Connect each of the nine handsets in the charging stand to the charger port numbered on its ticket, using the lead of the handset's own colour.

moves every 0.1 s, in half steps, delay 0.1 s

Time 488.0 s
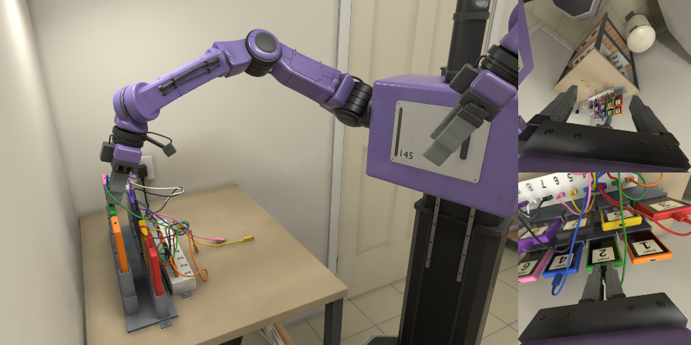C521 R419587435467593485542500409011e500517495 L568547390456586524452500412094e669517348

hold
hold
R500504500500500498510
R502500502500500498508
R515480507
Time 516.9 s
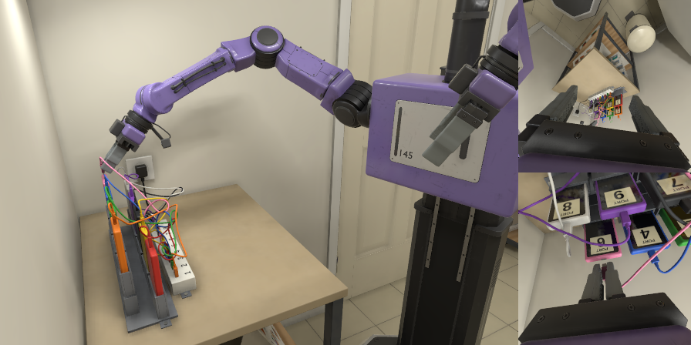C521 R400584475439574472542500409011e506515524 L568547390456586524452500412094e669517348

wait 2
R500504500
R500506498
R500510498502500498500
R500510498
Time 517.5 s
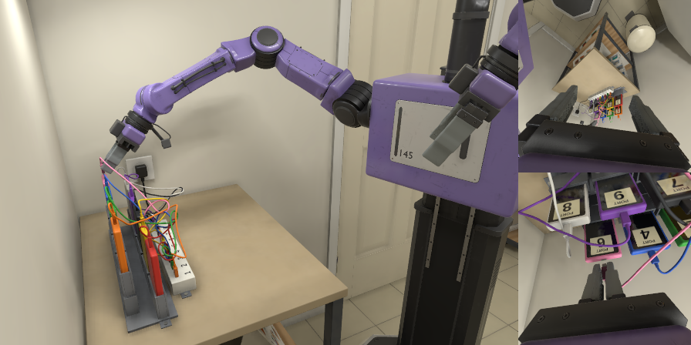C521 R400584475439574472542500409011e505516524 L568547390456586524452500412094e669517348

R500512500
R500512500
R500512500e495510505
R500516500e495510505
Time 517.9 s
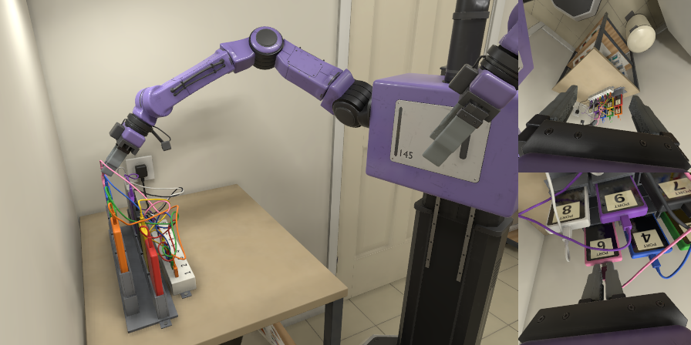C521 R400586475440575472542500409011e505516523 L568547390456586524452500412094e669517348

R500518500e495510503
R500520500e496508499
R500524502e496508499
R500528502e494508497
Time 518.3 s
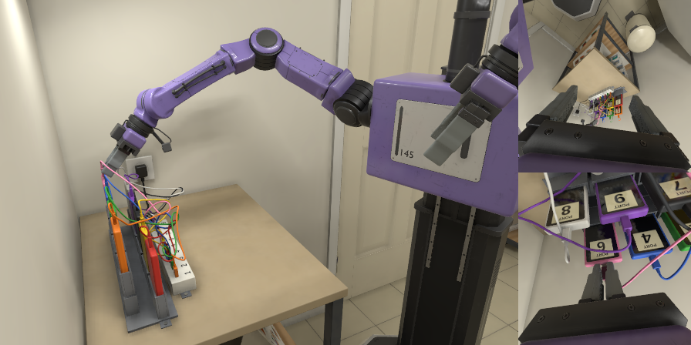C521 R400586475438574472542500409011e505517524 L568547390456586524452500412094e669517348

R498532502
R496504499500500498500
hold
hold
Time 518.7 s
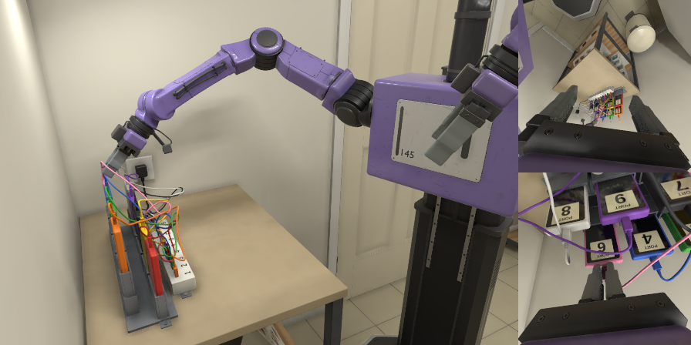C521 R400587475438573472542500409011e505517523 L568547390455586524452500412094e669517348

hold
hold
hold
R502504500501500496500
hold
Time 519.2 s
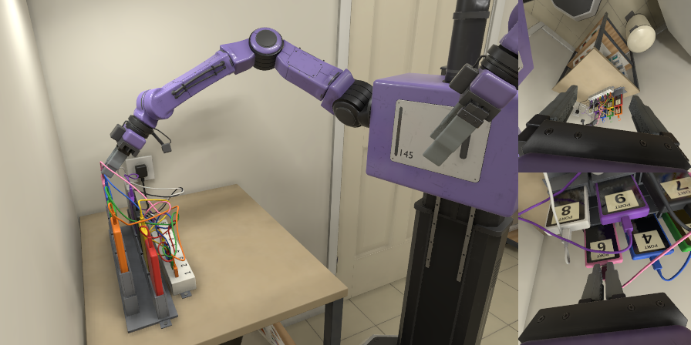C521 R400587475439574472542500409011e505517523 L568547390456586524452500412094e669517348

hold
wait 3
R500508500
R500510500
R500514500500498500500
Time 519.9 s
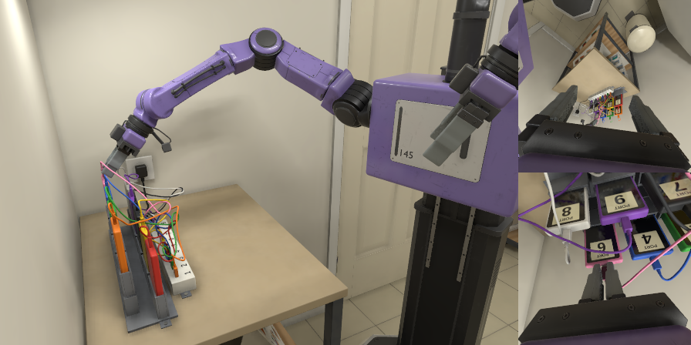C521 R400587475439574472542500409011e504517523 L568547390456586524452500412094e669517348

R500518500
R500522500
R498526500
R498528500
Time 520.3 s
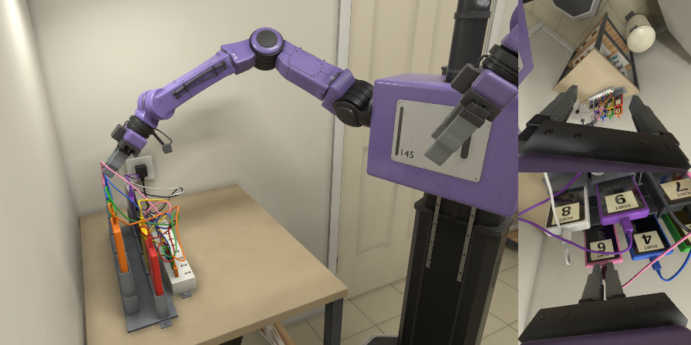C521 R400587475438573471542500409011e504517524 L568547390455586524452500412094e669517348

R498532500
R500536500
R500540500
R500542500
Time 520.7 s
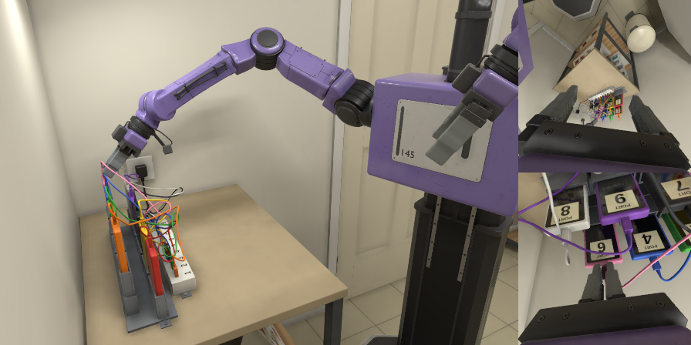C521 R400588475437572471542500409011e504517523 L569547390455586524452500412094e669517348

R498538500
R494506499500500498500
R492506499500500498500
R492506499
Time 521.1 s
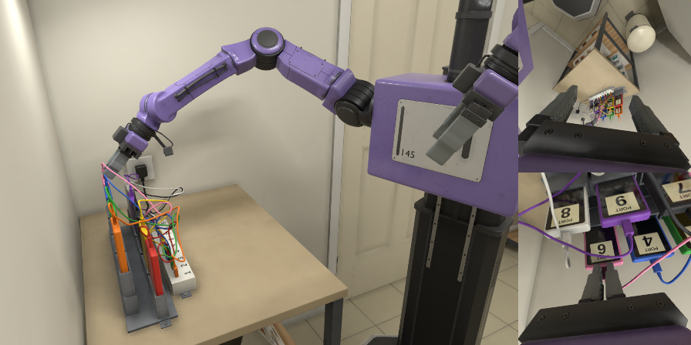C521 R400588475437572471542500409011e504517523 L568547390455586524452500412094e669517348

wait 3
R496508499
hold
hold
R496506499500500500510
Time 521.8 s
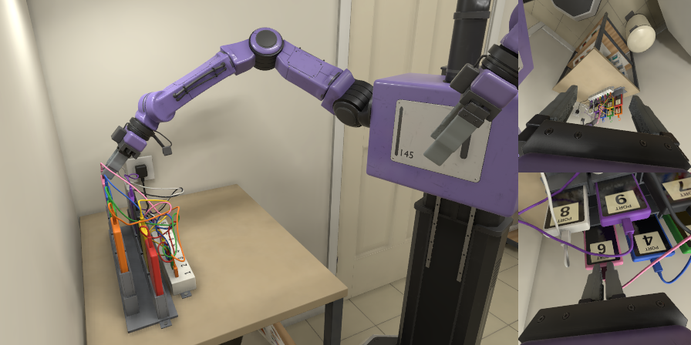C521 R400588475437572471542500409011e504517523 L568547390456586524452500412094e669517348

R500502500500500500508
R513484506
R532462516
R545438520
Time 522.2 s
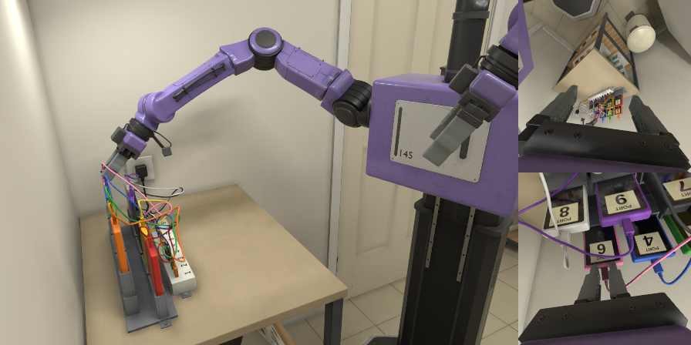C521 R400587475437572471542500409019e506514525 L567547390456586524452500412094e669517348

R551426523
R549422521
R545426520500500498500e556440504
R540432517e556426469
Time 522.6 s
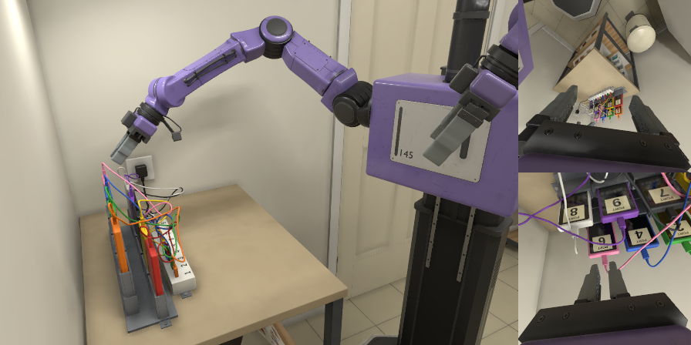C521 R408576479437572471542500409019e515506529 L568547390456586524452500412094e669517348

R526452513e541440463
hold
hold
hold
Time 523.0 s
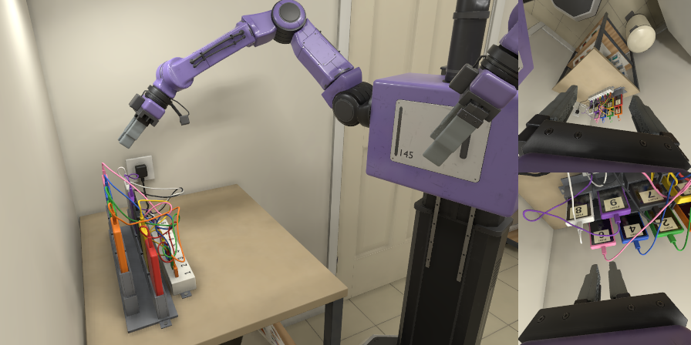C521 R412568480437572471542500409019e520499525 L568547390456586524452500412094e669517348

hold
hold
R506498491500500498500
R522496465499496492500
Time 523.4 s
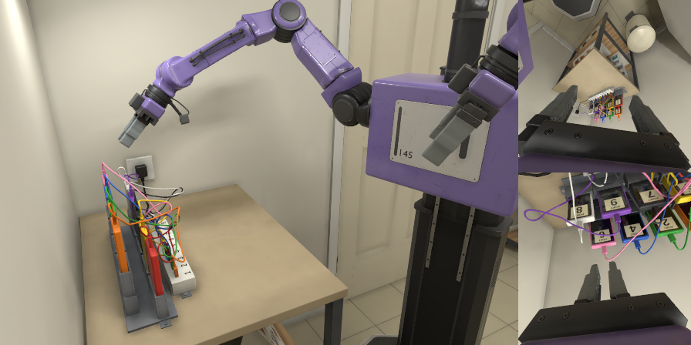C521 R412568481438573471542500409019e520499524 L567547390456586524452500412094e669517348

R550494424499492482500
R589492376500486467500e508482467
R633492335504482456500e510476455
R680492315512478447500e512474445
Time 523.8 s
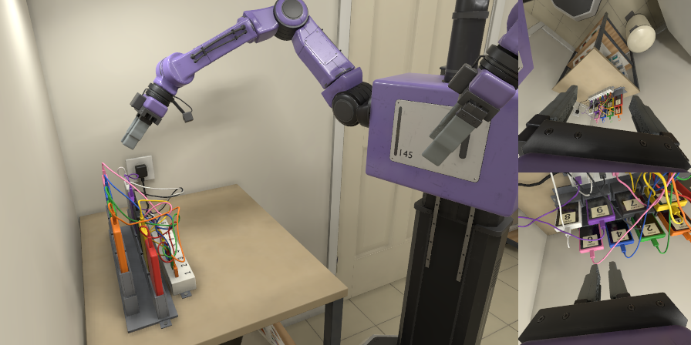C521 R421568468448579468546495411019e521496519 L567547390456586524452500412094e669517348

R718494316523474441500e516470436
R743498336533472441500e518472432
R747500370542470447500e518476432
R730500407547472456500e518482436
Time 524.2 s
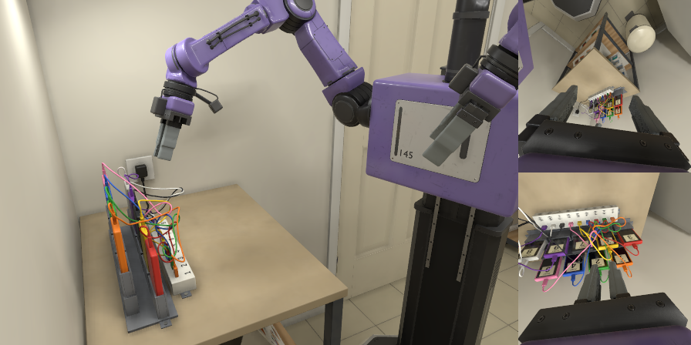C521 R455567439479594474555490417019e525491509 L568547390456586524452500412094e669517348

R695500442544474467500e514486446
R648498468537480476500e511490459
R594500484525486486500e505496472
R548500494514492492500
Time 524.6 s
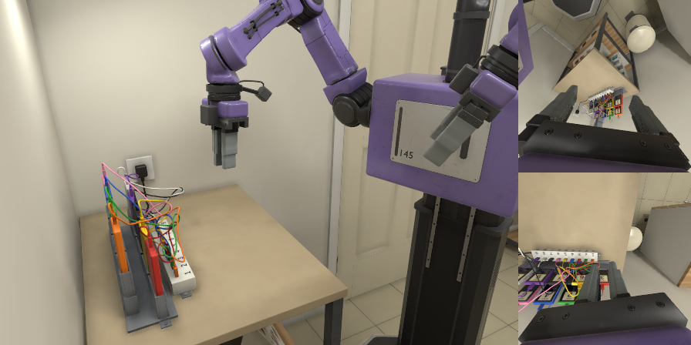C521 R486567429497600496564499424019e527488501 L568547390456586524452500412094e669517348

R518500499
hold
hold
hold
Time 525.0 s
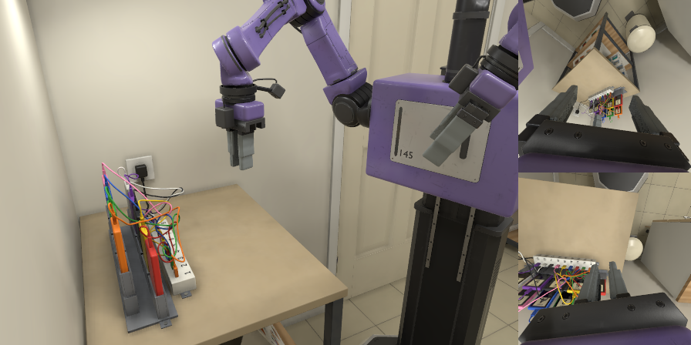C521 R490567429500600500566500425019e527489500 L567547390456586524452500412094e669517348

R500498500500500500540
R500500500500500500540
R500500500500500500540
R500500500500500500535
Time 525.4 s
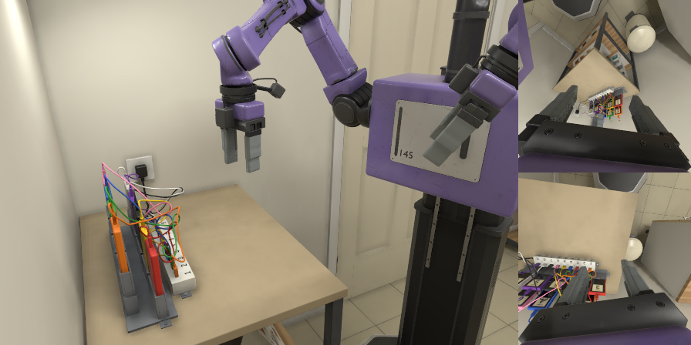C521 R490567429500600500566500425073e527489500 L568547390456586524452500412094e669517348

hold
hold
hold
hold
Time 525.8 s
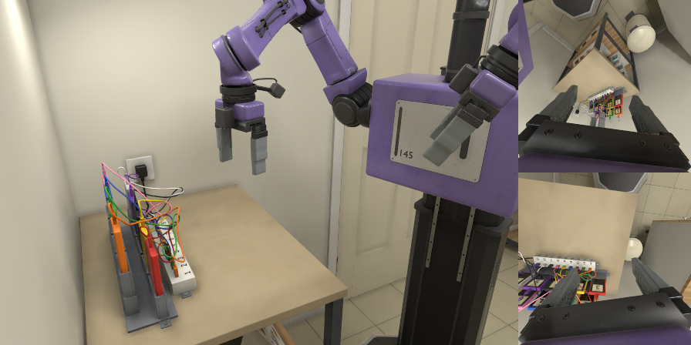C521 R490567429500600500566500425094e527489500 L568547390456586524452500412094e669517348

hold
hold
hold
hold
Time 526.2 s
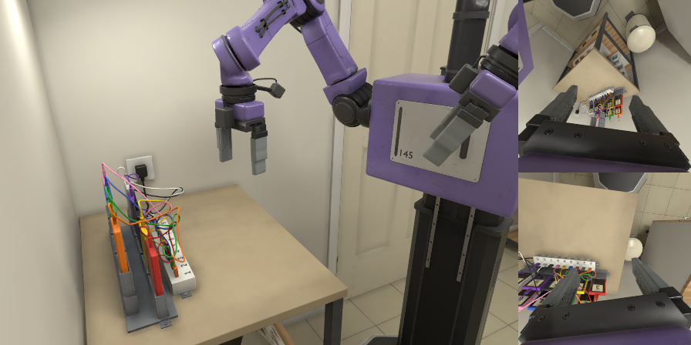C521 R490567429500600500566500425094e527489500 L568547390456586524452500412094e669517348

hold
hold
hold
hold
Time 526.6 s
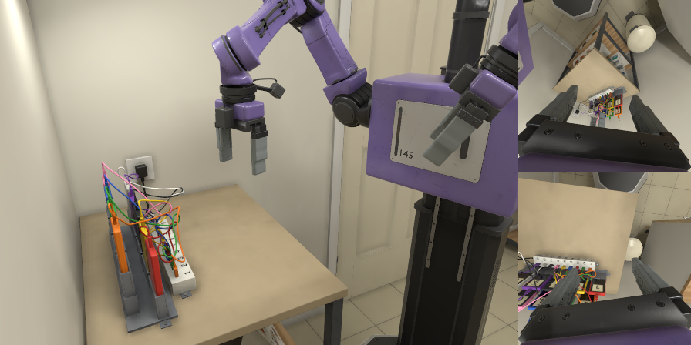C521 R490567429500600500566500425094e527489500 L568547390456586524452500412094e669517348

done
